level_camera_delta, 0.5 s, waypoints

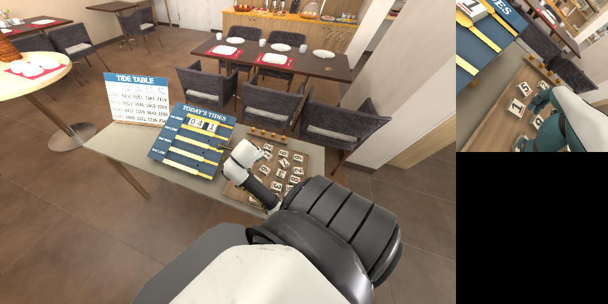R 101 575 395, 5 100 -3, 40 1 92, 50, tips 15 14 124, 24 79 125, 7 79 125, -10 40 66, -22 39 60. Base. Head -40 50. Camera 674, 1 78 62, 100 -2 0

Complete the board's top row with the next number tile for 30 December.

R545541457504542505499t500500500i500500500r500500500l500500500 E501500
